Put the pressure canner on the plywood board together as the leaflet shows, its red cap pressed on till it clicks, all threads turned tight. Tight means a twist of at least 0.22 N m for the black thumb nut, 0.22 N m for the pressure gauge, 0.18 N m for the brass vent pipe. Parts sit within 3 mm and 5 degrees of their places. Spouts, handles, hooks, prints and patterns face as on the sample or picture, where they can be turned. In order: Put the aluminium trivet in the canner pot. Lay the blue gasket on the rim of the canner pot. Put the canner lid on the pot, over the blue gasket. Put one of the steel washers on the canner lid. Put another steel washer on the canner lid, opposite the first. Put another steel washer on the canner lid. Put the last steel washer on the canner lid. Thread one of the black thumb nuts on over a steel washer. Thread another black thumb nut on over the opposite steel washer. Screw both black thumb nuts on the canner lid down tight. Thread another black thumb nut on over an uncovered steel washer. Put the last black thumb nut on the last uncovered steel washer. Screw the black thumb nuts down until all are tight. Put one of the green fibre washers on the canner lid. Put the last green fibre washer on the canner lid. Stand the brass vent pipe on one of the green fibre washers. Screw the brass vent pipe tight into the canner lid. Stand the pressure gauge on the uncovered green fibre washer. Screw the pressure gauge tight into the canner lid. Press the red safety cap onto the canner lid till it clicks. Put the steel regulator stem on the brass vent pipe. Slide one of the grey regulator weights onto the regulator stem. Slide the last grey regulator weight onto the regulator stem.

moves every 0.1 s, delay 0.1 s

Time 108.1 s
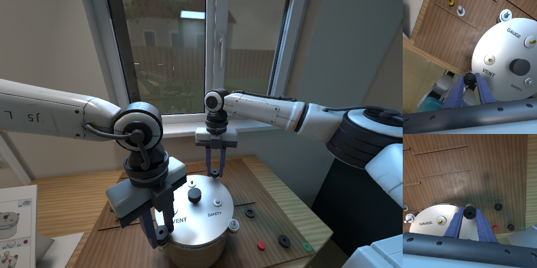C524 R513586347501600500599499489032e571526301 L478586296500600500567500574031e410500271

R499500500500544500500e498495499 L500500500500544500500
R499500500500553500500 L500500500500553500491
R499500500500554500500 L500500500500554500500
R499500500500554500500e500494498 L500500500499553500500e496512506
R499500500500554500500 L500500500499553500500
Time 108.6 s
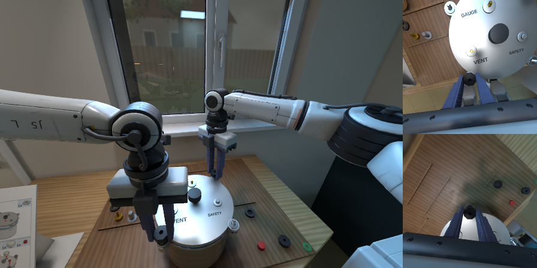C524 R513586347501600499556499417032e571524300 L478586296500600500600500497031e407507274

R499500500500554500500 L500500500500554500500
R499500500500554500500e499494498 L500500500500554500500
R499500500500554500500 L499500500500553500500
R499500500500554500500 L499500500500553500500e497511504
R499500500500554500500 L499500500500554500500
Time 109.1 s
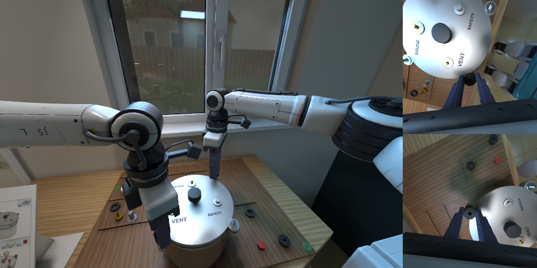C524 R513585347500600499456499410032e570521299 L478586296500600500549500413031e406515277

R499500499500554500500e499491497 L499500500500554500500
R499500499500554500500 L499500500500554500500
R499500499500554500500 L499500501500554500500e499509503
R499500499500554500500 L499500501500553500500
R499500499500553500500e497491497 L499500501500553500500
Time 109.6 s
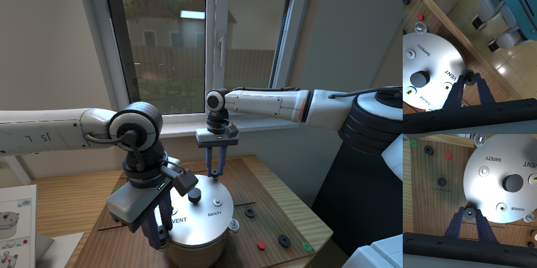C524 R513585347499600500400499492032e570517298 L478586296500600500450500414031e405521279

R499500499500553500500 L499500501500554500500
R498500499500554500500 L499500501500554500500
R498500499499554500500e495493497 L500500501500553500500
R498500499500554501500 L500500501500553500500
R498500500500554501500e495491496 L500500501500554500500e501507503
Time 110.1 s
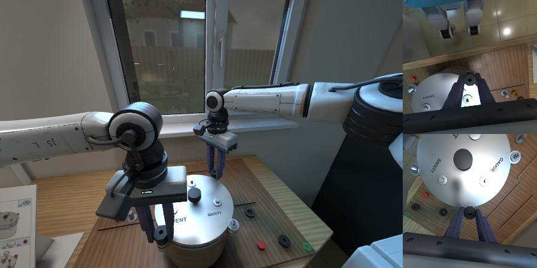C524 R513586347500600501443499582032e569513296 L478586296500600500400500498031e405527282

R498500500500554500500 L500500501500554500500
R498500500500554500500 L500500501500554500500
R498500500500550501500e495491496 L500500501500551500500
R498500500500530501500 L500500501500532500500
R498500500500510500500
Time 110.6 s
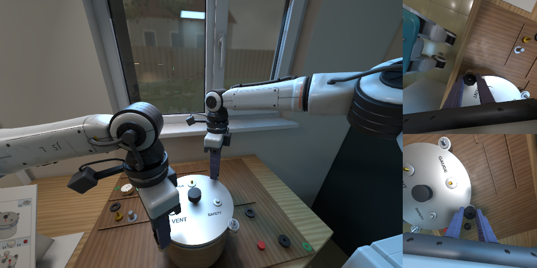C524 R513586347500600500535499594032e566509294 L478586296500600500441500581031e405532283

hold
hold
R500500500500500500500
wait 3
R499500500500498500510 L500500501500517500500
R498500500500495500500 L500500501500530500500
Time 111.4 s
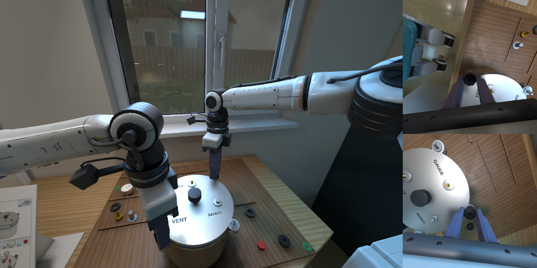C524 R513586347501600500539500592032e565508294 L478586296500600500445500583031e405533283

R498500500500487501500 L500500501500522500500
R498500500500477501500
R501501501500464500500
R501501500500453500500e504506503
R500500500500449500500
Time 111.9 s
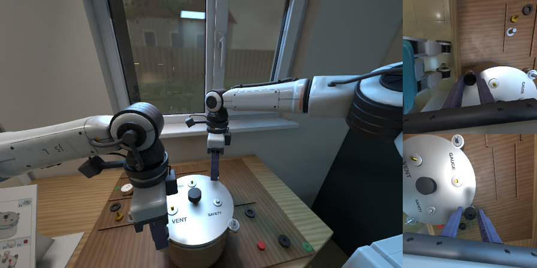C524 R513586347500600500503500600042e567510295 L478586296500600500470500596031e406534284

R500500500500448500500 L500500501500501500500
R500501501500448500500e504507503
R500501501500448500500
R500500500500448500500
R500500500500448500500e502506502
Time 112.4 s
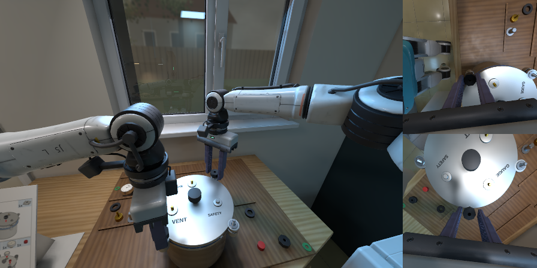C524 R513586347499600500418499557042e569515297 L478586296500600500471500596031e406534284

R500500500500448500500
R500500500500448500500
R500501500500448500500e501506502
R500500500500448500500
R499500500500448500500
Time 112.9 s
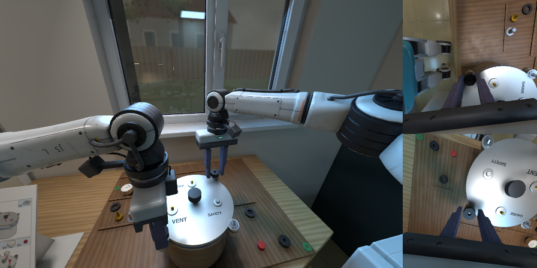C524 R513586347499600499408499461042e571518298 L478586296500600500471500596031e406534284

R500501501500448500500e500505502
R500500501501447500500
R500500500501447500500
R501501500500448500500e501504501
R500500500500448500500
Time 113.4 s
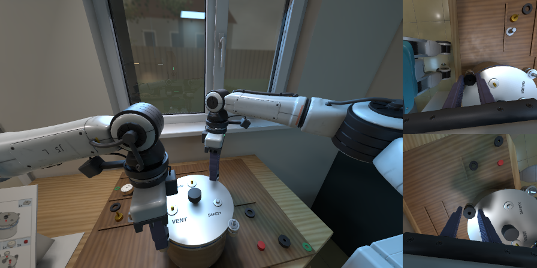C524 R513586347500600500494499400042e571522300 L478586296500600500471500596031e406534284

R500500501500448500500
R500500501500448500500e500504501
R500500500500448500500
R500500500500448500500
R500501501500448500500e500504501
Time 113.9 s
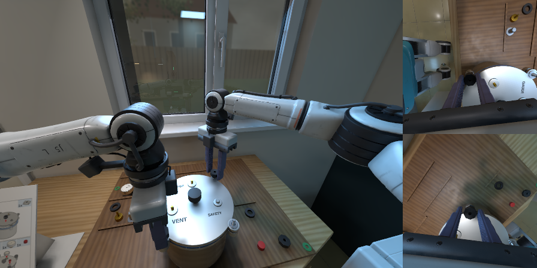C524 R513586347500600499575499434042e571524300 L478586296500600500471500596031e406534284

R500500501501448500500
R500500500501447500500e501502501
R501500500500449500481
R500500500500460500500
R499501500500472500500
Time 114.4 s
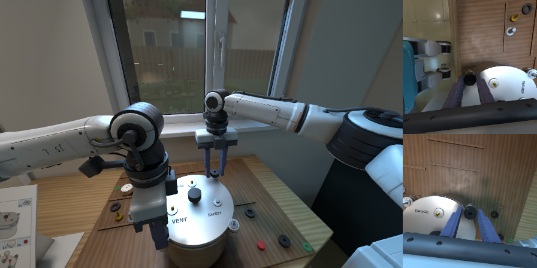C524 R513586347501600500596499527042e572527301 L478586296500600500471500596031e406534284

R500501500500486500500
R499500500500501500500
R499500500500522500500e498495499
R499500500500541500500
R499500500500549500500
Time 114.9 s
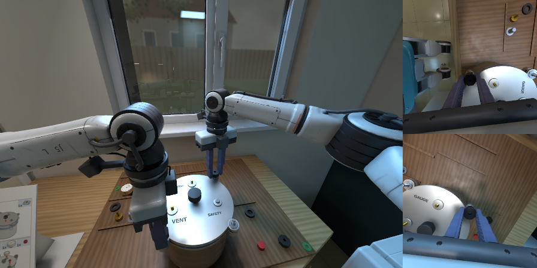C524 R513586347501600501593499538031e572527301 L478586296500600500471500596031e406534284

R499500500500551500500e499495499
R499500500500551500500
R499500500500550500500
R499500500500550500500e499495498
R499500500500551500500
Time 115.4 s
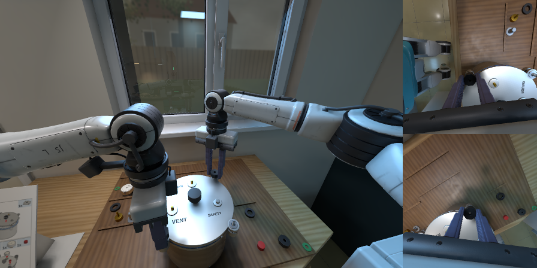C524 R513586347501600500584499446031e571525301 L478586296500600500471500596031e406534284

R499500500500551500500
R499500500500550500500e500494498
R499500500500550500500
R499500500500551500500
R499501500500551500500e499494498
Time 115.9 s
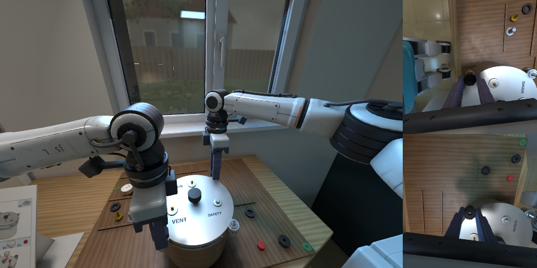C524 R513586347500600499503499400031e571522300 L478586296500600500471500596031e406534284

R499501500500551500500
R499501500500551500500
R499501500500550500500e500493497
R499501500500550500500
R499501500500551500500
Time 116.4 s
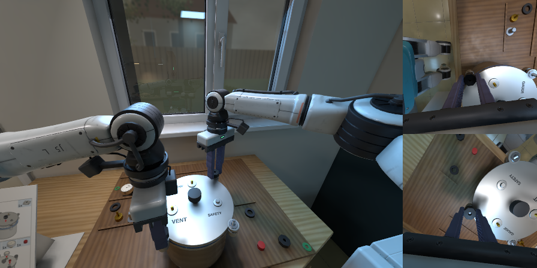C524 R513586347500600499419499442031e570519299 L478586296500600500471500596031e406534284

R499501500500551500500e499493497
R499501500500551500500
R499501500500552500500
R499501500500552500500e497492497
R498501500500552500500
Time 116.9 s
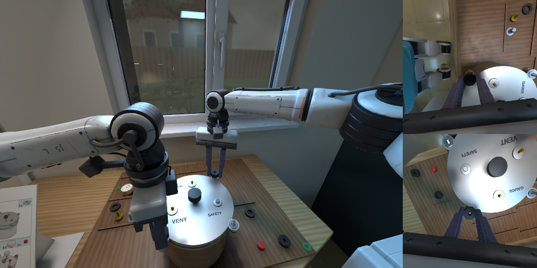C524 R513586347500600500406500534031e570516298 L478586296500600500471500596031e406534284

R498501500500548500500
R499501500500530501500
R499500501500512501500
hold
hold
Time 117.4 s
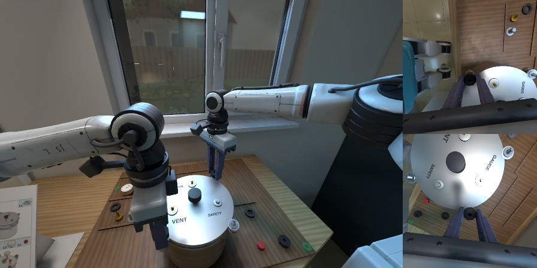C524 R513586347500600500445500583032e569514297 L478586296500600500471500596031e406534284

R500500501500518500500e498495497 L500500500500499500511
R500501501500532500500 L500500500500497500500
R500500500500523500500 L500500500500488500500
L500500501500479500500
L500500501500474500500
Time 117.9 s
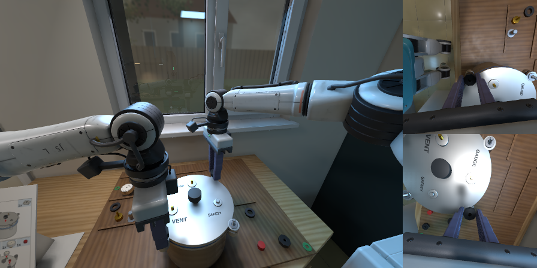C524 R513586347500600500471500596033e568512296 L478586296500600500464500593031e406534284

L500500500500472500500
R500500501501501500500 L500500499500472500500
L500500499500473500481e499493498
L500500500500474500500
L500500500500477500500
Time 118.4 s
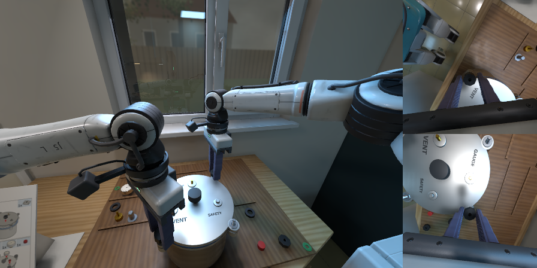C524 R513586347500600500472500596033e568512296 L478586296500600500423500563042e406531283

L500500500500487500500
L500500500500500500500
L500500500500515500500
L500500500500528500500
L500500500500533500500
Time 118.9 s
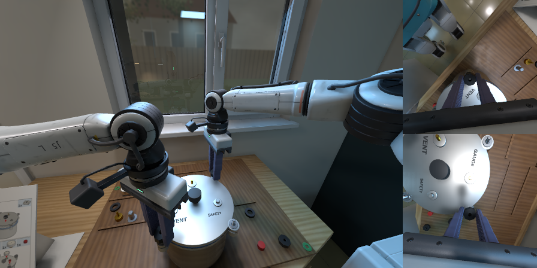C524 R513586347500600500473500596032e568512296 L478586296500600500415500553032e405531283

L500500500500532500500
L500500500500521500500
hold
hold
R500500500500501500511 L500500500500517500500e500500500
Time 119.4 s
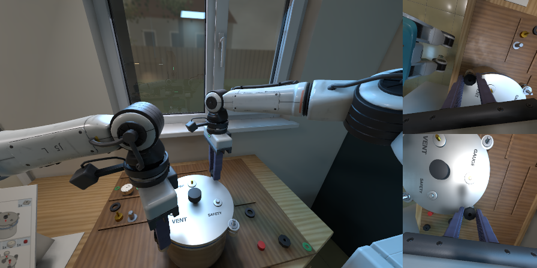C524 R513586347500600500473500596032e568512296 L478586296500600500444500583033e406533284

L500500500500531500500
L500501500500522500500
hold
L500500500500502500500
R500499500
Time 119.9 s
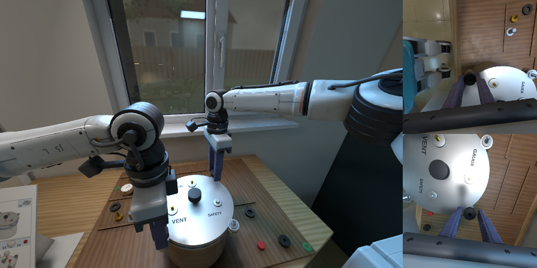C524 R513586347500600501473500596043e568512296 L478586296500600500471500596031e406534284

R500493500
R500485500500498500500
R501482499500490500500
R503482498500481500506
R509486495500473500500e511495496
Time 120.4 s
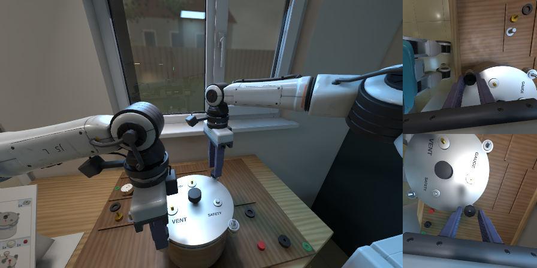C524 R513581347500600501467499594043e568510295 L478586296500600500471500596031e406534284

R515492490500467500500e520495495
R522502486500466500500e530500494
R527512483500466500500e535505494
R530518481499465500500e538508493
R532521480499465500500e538510492
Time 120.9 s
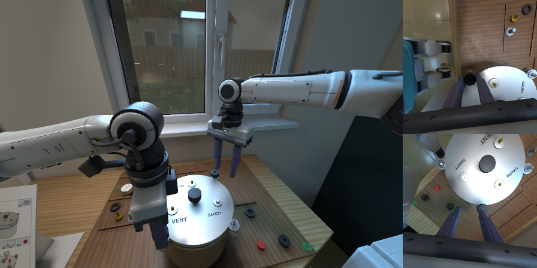C524 R524580340499600501415499553049e585510291 L478586296500600500471500596031e406534284

R532522480500465500500
R532522480500464499500
R531522480499464499500
R531522480499464500500e532515485
R532522480499464500500e531514482
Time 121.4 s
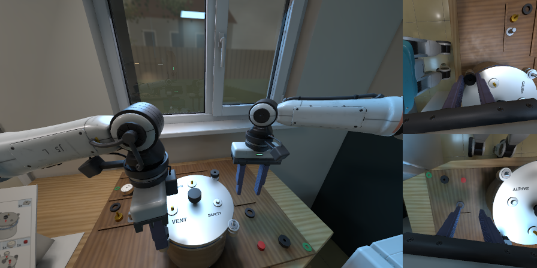C524 R541591330499600501400499494049e602517286 L478586296500600500471500596031e406534284

R531520480500465499500
R529519482500468499500
R526518484499472499500
R525519484499474499500
R524520484500474500500
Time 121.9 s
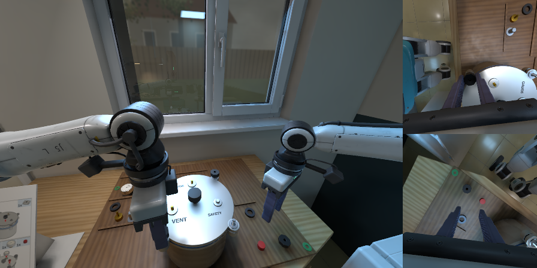C524 R557602319499600500424499435049e618526276 L478586296500600500471500596031e406534284

R521523487500471500500e516512483
R516524490500470500500e510508488
R509518494500477500500e505506494
R504511498500486499500e502505499
R501505500500493499500
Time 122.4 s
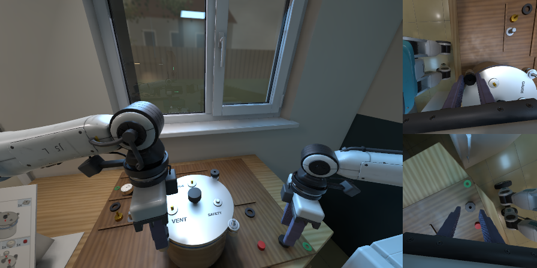C524 R567614313499600500465499406049e626532268 L478586296500600500471500596031e406534284

R500501500
hold
hold
R500505500 L500500500500501500513
R500511499
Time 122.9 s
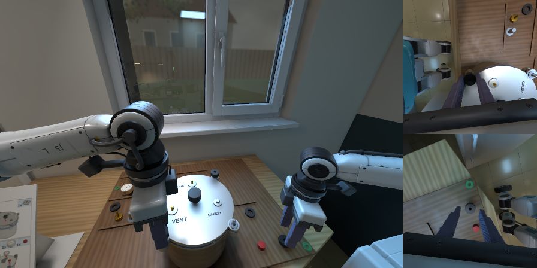C524 R567615313500600500471500404049e626533268 L478586296500600500471500596031e406534284

R500516499
R500519499501499500500
R500515500
R500509500 L500499500
R500504500 L500493500
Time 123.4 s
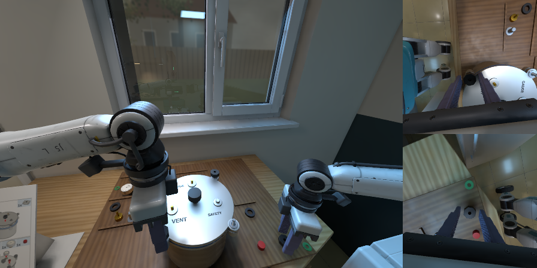C524 R567624312500600500472500404049e626536269 L478586296500600500472500596044e406534284

R500502500500500500460 L500487500500498500500
R500500500500500500460 L500488500500491500500
R500500500500500500460 L499492501499482501500
R499500500500500500460 L498494502499474502500e502489499
L497494503499468502506e502487498
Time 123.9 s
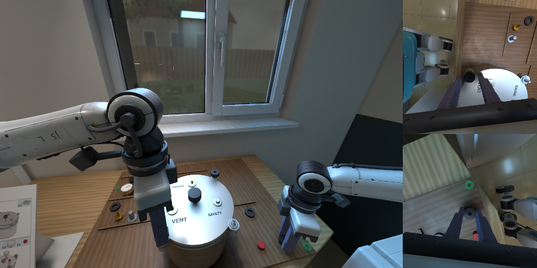C524 R567624312500600500472500404031e626536269 L478581296499600499453500588044e407531284

R500500500 L496495504498466502500e500482495
L495496506497466502500e498481493
L494497508498465502500e497488495
L493499509498465501500e496494496
L491500511498465501500
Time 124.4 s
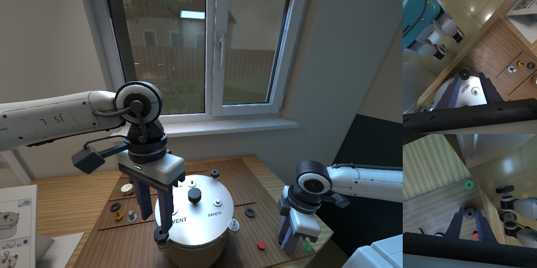C524 R567625312500600500472500404030e625536270 L475579300498600493406500535050e406523281

L490501513497466500500
L490502515497466500500
L489504517497465500500
L487505519498465500500
L486506520498466499500e490501494
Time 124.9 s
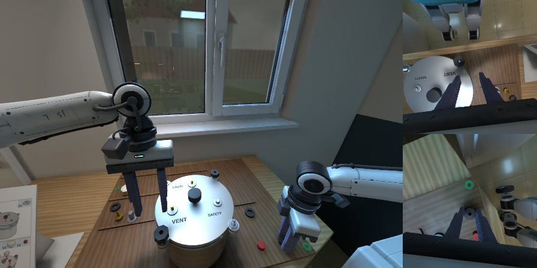C524 R567625312500600500472500404030e625536270 L469580307503599488403500474050e403523279

L485507522498466499500e490501494
L484508524498466499500e491504495
L483510527498466498500e490506495
L482511528499466498500
L481511530500465498500
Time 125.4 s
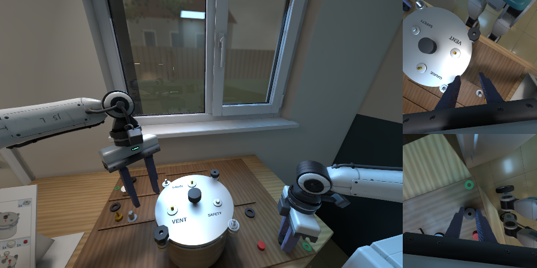C524 R567625312500600500472500404030e625536270 L460584321514598489440500420050e398526276

L479512533500465498500
L477514535499466497500
L476516536500466497500
L476516537501466498500
L476515536501466498500
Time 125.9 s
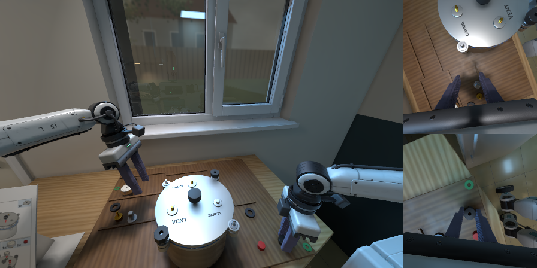C524 R567625312500600500472500404030e625536270 L448592340523597500503500400050e394530275

L477515535501465498500
L478515533502465498500
L479514532502466498500
L479513530502466498500
L481513527503465498500
